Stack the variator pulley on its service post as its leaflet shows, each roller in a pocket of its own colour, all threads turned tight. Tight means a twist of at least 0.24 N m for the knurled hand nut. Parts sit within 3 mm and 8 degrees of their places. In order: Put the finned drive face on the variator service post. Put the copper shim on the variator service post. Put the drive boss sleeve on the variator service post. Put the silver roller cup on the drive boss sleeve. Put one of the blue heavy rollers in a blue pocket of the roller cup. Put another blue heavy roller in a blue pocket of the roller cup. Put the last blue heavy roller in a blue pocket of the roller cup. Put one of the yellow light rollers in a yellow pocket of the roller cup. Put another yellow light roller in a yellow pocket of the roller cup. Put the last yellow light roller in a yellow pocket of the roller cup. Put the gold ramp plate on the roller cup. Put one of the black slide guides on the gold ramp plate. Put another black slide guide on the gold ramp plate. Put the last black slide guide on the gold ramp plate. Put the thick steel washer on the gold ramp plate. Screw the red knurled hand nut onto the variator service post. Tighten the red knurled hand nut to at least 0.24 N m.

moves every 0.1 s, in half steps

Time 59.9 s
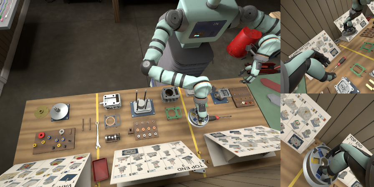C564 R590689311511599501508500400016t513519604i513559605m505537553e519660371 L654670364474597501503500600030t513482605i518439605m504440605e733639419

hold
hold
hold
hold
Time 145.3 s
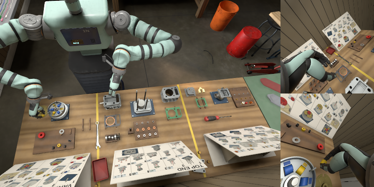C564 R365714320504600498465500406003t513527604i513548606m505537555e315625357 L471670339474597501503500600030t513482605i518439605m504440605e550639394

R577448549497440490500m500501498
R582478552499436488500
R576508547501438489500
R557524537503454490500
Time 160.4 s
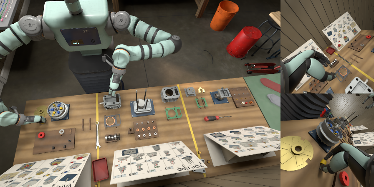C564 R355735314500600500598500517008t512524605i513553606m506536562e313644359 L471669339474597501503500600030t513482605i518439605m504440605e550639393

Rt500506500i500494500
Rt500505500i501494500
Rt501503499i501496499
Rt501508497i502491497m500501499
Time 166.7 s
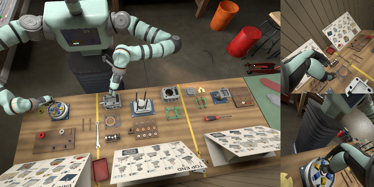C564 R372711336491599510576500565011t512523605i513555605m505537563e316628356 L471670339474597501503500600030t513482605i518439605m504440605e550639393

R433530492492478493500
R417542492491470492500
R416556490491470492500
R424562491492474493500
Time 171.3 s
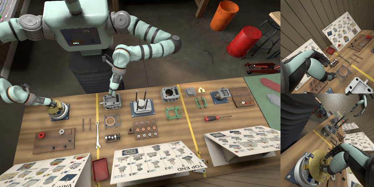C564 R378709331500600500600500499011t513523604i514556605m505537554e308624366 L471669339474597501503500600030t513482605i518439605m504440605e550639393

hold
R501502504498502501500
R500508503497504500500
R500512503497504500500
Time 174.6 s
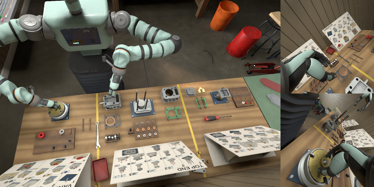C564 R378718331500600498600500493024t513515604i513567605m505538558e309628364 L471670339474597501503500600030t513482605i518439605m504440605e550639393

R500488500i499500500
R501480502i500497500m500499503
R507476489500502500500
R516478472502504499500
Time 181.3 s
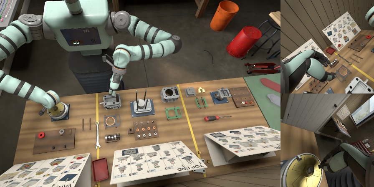C564 R375712340497600504426495567004t514527604i514550605m505538553e344622341 L471670339474597501503500600030t513482605i518439605m504440605e550639393

R498506504
hold
hold
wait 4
R500498500
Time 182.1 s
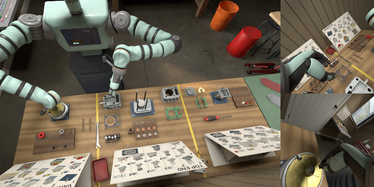C564 R375713340496600504426494567004t514527604i514550605m505538553e344623341 L471670339474597501503500600030t513482605i518439605m504440605e550639393

hold
R498500501499502498500
R498504501
R500506503
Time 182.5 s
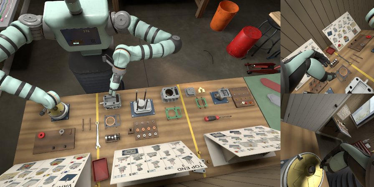C564 R375714340497600504427495568004t514527604i514550605m505538553e344623341 L471670339474597501503500600030t513482605i518439605m504440605e550639393

R501506502
R501504502500498500500
R502502503500494500500
R504500502500488500500
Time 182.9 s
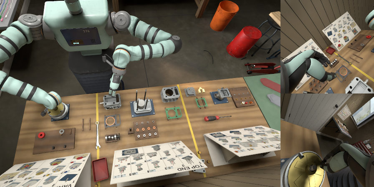C564 R375715340497600504425495566004t514527604i514550605m505538553e345624340 L471670339474597501503500600030t513482605i518439605m504440605e550639393

R504498502500470500500
R502498503500452500500
R502496503500442500500
R505496503500438500500
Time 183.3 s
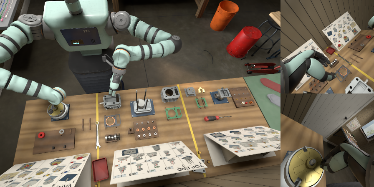C564 R376716340496600503408495538004t514528604i514550605m505538553e351621339 L471670339474597501503500600030t513482605i518439605m504440605e550639393

R504498505500438500500
R502498503499440498500
R501496504497448500500
R501496504498460501500
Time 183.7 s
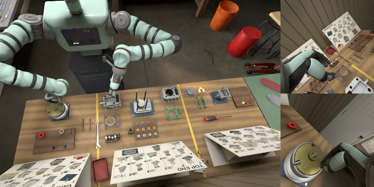C564 R377716340495600500400495494004t514528604i514550605m505538553e357617339 L471670339474597501503500600030t513482605i518439605m504440605e550639393

R500498503500476500500
R498498504
hold
hold
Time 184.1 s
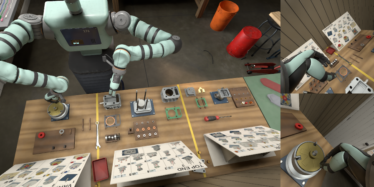C564 R377715341495600500401495484004t514528604i514550605m505538553e358616339 L471670339474597501503500600030t513482605i518439605m504440605e550639393

hold
hold
hold
R498500501
R497502502501502502500
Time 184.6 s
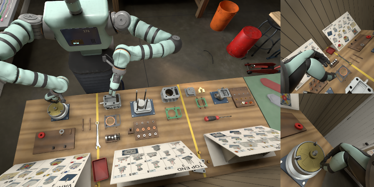C564 R376716341495600500401495484004t514528604i514550605m505538553e358616339 L471670339474597501503500600030t513482605i518439605m504440605e550639393

R498502504501504502500
R498502504501506502500
R497502502
R497502502
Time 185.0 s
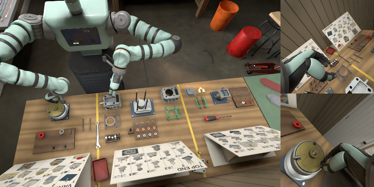C564 R376717341494600501401494487004t514528604i514550605m505538553e358617339 L471670339474597501503500600030t513482605i518439605m504440605e550639393

R500502503
R500502503
hold
hold
R498498501
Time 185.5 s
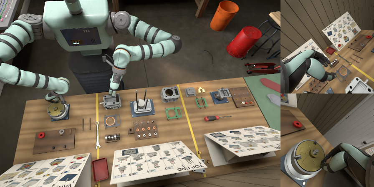C564 R376718341494600501401494487004t514528604i514550605m505538553e359618339 L471670339474597501503500600030t513482605i518439605m504440605e550639393

hold
hold
hold
Rt501508498i501492498
Rt499500500i500499500
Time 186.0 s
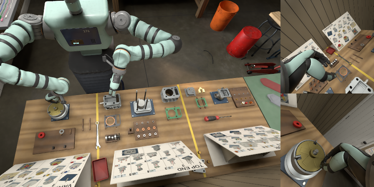C564 R376718341494600501401494487004t514527604i514551605m505538553e359618339 L471670339474597501503500600030t513482605i518439605m504440605e550639393

Rt500499500i500501500
Rt500498500i500501500
Rt500498500i500502500
Rt500498500i500502500
Rt500497500i500503500
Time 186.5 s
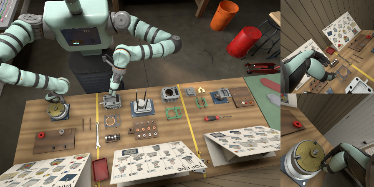C564 R376718341494600501401494487008t513525604i514554606m505538553e359618339 L471670339474597501503500600030t513482605i518439605m504440605e550639393

hold
Rt501497500
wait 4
Rt500500499
hold
hold
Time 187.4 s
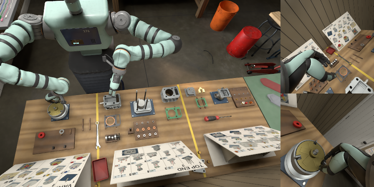C564 R376718341494600501401494487012t514522604i514556606m505538553e359618339 L471670339474597501503500600030t513482605i518439605m504440605e550639393

Rt499500501m500499504
Rm500500505
Ri499501500m500500505
R498494501t499499500m500500505
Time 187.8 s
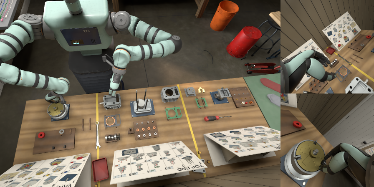C564 R376717341494600501401494487012t514522605i513556606m505537558e359618339 L471670339474597501503500600030t513482605i518439605m504440605e550639393

R498484501499502498500i499501500m500500502
R499478496499514498500m500500502
R499476486497534500500m500500502
R499476476496552501500
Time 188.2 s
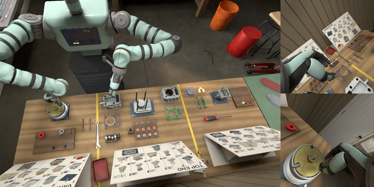C564 R376713339495600500400495506014t513521604i513557606m506537561e356616340 L471669339474597501503500600030t513482605i518439605m504440605e550639393

R498480468496566501500
R500486464496572501500m500500501
R500490464497574502500
R498492466495576504500
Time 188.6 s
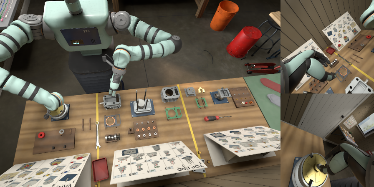C564 R376711330493600501419494558013t513521604i513557606m506537562e352619340 L471670339474597501503500600030t513482605i518439605m504440605e550639393

R500496464495576504500
R500500464495574504500
R500504464495574504500
R500506464497574502500
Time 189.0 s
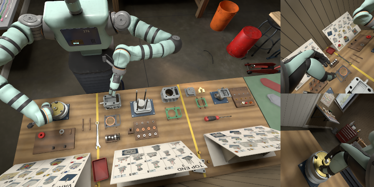C564 R377711322491600503465494593013t513521604i513557606m506537562e349626339 L471670339474597501503500600030t513482605i518439605m504440605e550639393

R498508466498574504500
R498510466499574506500
R500510464499574506500
R500510464498574504500
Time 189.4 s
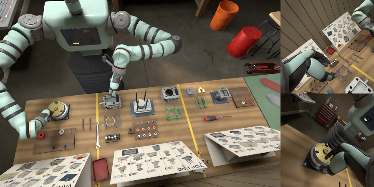C564 R377714314489599509522494597013t513521604i513557606m506537562e346634339 L471670339474597501503500600030t513482605i518439605m504440605e550639394

R500510464498574504500
R499510463501574504500
R499510463502574503500
R497512464502574503500
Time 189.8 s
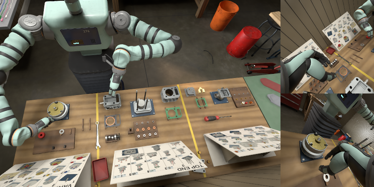C564 R377717305493598516572494569013t513521604i513557606m506537562e343642340 L471669339474597501503500600030t513482605i518439605m504440605e550639394

R498512466502576503500
R498510466502576503500
R498510466502574503500
R500510464503574500500
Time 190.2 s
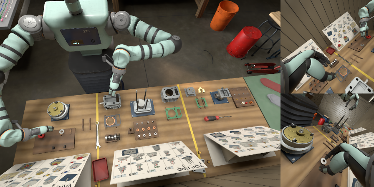C564 R377719297501598522598495518013t513521604i513557606m506537562e337647343 L471669339474597501503500600030t513482605i518439605m504440605e550639394

R500508464503576500500
R498508466503576500500
R500510467502574499500
R500510467500576497500
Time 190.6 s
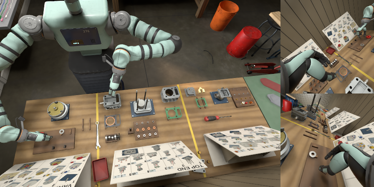C564 R377722288514597521592495461014t513521604i513557606m506537562e329648347 L471669339474597501503500600030t513482605i518439605m504440605e550639394

R500508467502576496500
R500508467502576496500
R502510468502576496500
R504510469502574496500
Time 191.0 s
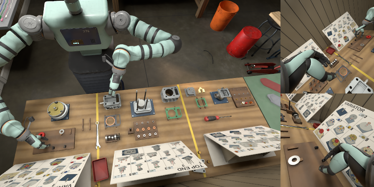C564 R377725280526596512554495416014t513521604i513557606m506537562e325646349 L471669339474597501503500600030t513482605i518439605m504440605e550639393

R506510469499574496500
R505506473499566496500
R501502479499552498500e559456468
R500500487498532501500
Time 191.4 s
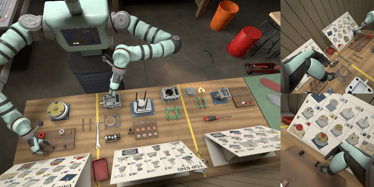C564 R378727273532595499512495401014t513521604i513557606m506537562e334636343 L471670339474597501503500600030t513482605i518439605m504440605e550639393

R499500498500514503500
hold
hold
R501498504
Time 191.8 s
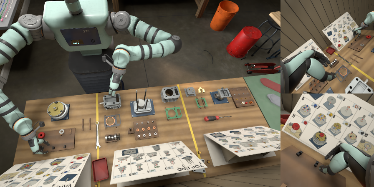C564 R377727273531595498509495401014t513521604i513557606m506537562e337634342 L471669339474597501503500600030t513482605i518439605m504440605e550639393

hold
hold
hold
R507502505
R515508506
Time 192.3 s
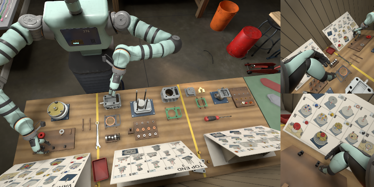C564 R379728274531595498509495401014t513521604i513557606m506537562e337634342 L471669339474597501503500600030t513482605i518439605m504440605e550639394

R518516506498498501500
R518520506
R512516506
R504510505e498520501
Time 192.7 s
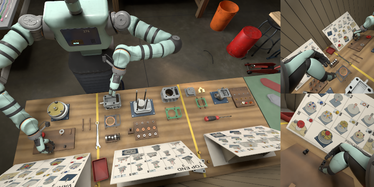C564 R382732274531595498510494401014t513521604i513557606m506537562e339638341 L471670339474597501503500600030t513482605i518439605m504440605e550639393

R500504503
hold
hold
R501496502
Rt500502500i500496499
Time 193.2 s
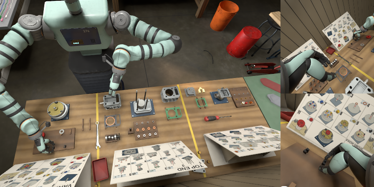C564 R382733275531595498510494401014t513521604i513557606m506537562e339639342 L471670339474597501503500600030t513482605i518439605m504440605e550639394

Rt500504500i501493500
Rt500504500
Rt500504500i501495500
Rt500504500i501494500
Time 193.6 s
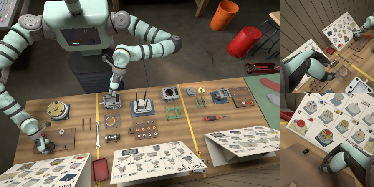C564 R382733274531595498510494401007t513524604i513551606m506537562e339639342 L471670339474597501503500600030t513482605i518439605m504440605e550639394

Rt500501500i500496499
Rt500507498i501491497m500500499
Rt501514496i502486494m500500497
R500496503t501517494i502485493
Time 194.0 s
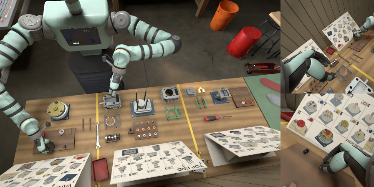C564 R382733274531595498510494401006t513524605i514549605m506537562e339639342 L471670339474597501503500600030t513482605i518439605m504440605e550639394

R498488504500498500500t502518494i503485494m500500497
R497480510500494500500i503485494m500500497
R494472531500478500500t502516495
R490464551500458500500m500500497
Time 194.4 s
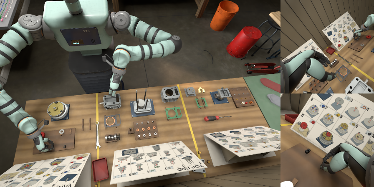C564 R381730277531595500518494402004t512526604i515549605m506537557e335637343 L471670339474597501503500600030t513482605i518439605m504440605e550639394

R483462572502440499500
R480464585502430499500
R479464590502428499500t503516495m500500498
R479464590502426499500
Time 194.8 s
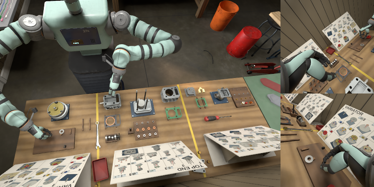C564 R377722295527595514562494422004t512526604i515549605m506537555e319635353 L471669339474597501503500600030t513482605i518439605m504440605e550639394

R481464589502424499500
R481464592502424499500t504516495m500501498
R481466592502426499500
R483466588503430500500
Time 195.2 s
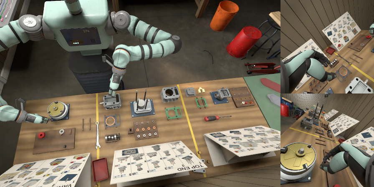C564 R372715315515595526594494467005t513526604i515549605m506538553e312632359 L471670339474597501503500600030t513482605i518439605m504440605e550639394

R485478571503442500500
R490490551503458500500
R495500529503476500500
R499504511
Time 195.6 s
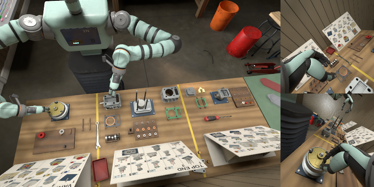C564 R369713326506595530600494498005t514526604i515549605m506538552e312630360 L471669339474597501503500600030t513482605i518439605m504440605e550639393

hold
hold
hold
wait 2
R501498502
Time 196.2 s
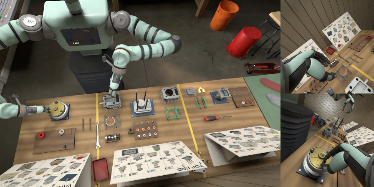C564 R369713327506595530600494499005t514526604i515549605m506538552e312631360 L471669339474597501503500600030t513482605i518439605m504440605e550639393

R503498500
R503498500
R504500502498502501500
R502504503t504516495
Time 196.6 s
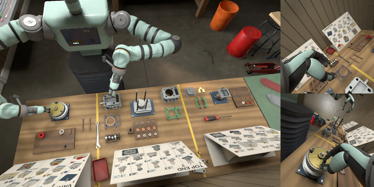C564 R370714326505595530600495498005t514526604i515549605m506538552e312631360 L471669339474597501503500600030t513482605i518439605m504440605e550639393

R501506502
R503506500
R502502499499502498500
R502500499499508498500
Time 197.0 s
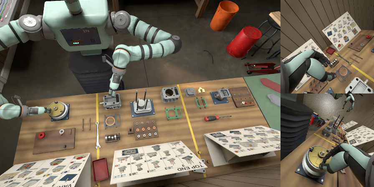C564 R370716326506595530600494497005t516526604i515549605m506538552e312632359 L471670339474597501503500600030t513482605i518439605m504440605e550639393

R502498499500516500500
R500496500500532500500
R501496502500548500500e478484527
R501496502500558500500
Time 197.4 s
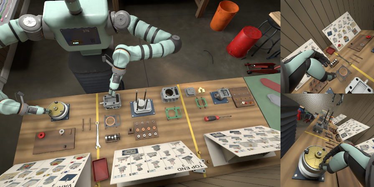C564 R371715325514595527595495468005t516526604i515549605m506538552e309630363 L471669339474597501503500600030t513482605i518439605m504440605e550639394

R498498501500562500500
R498498501500562500500
R500496500497558500500t500516495
R500496500497550500500
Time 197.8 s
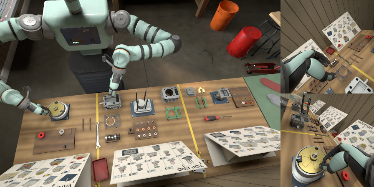C564 R371716325525595518571495430005t516526604i515549605m506538552e305626369 L471670339474597501503500600030t513482605i518439605m504440605e550639394

R498496501500540500500
R497496500500522500500
R497498500498508501500
hold
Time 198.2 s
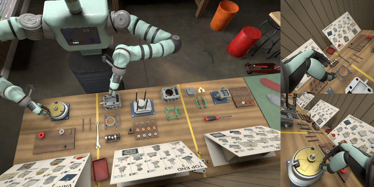C564 R370716324527595513560495420005t516526604i515549605m506538552e305623370 L471670339474597501503500600030t513482605i518439605m504440605e550639394

hold
hold
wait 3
R500500503500498500500
hold
